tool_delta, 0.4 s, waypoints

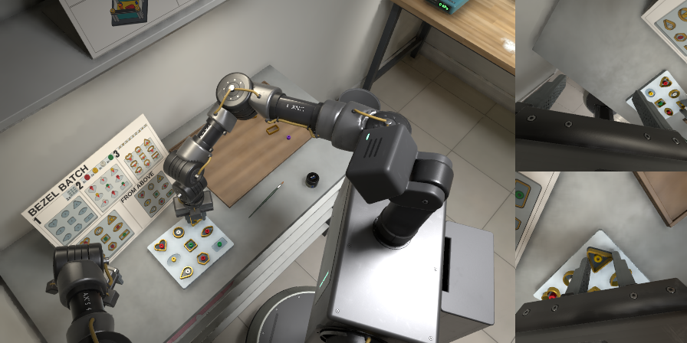R -140 1234 572, 0 100 0, 97 0 24, 36. L -320 1077 262, 0 100 0, 27 0 96, 110. Base. Camera 1267, 4 86 52, 100 -4 0

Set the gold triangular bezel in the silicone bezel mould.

R500500506500500500494 L500500500 B500500500
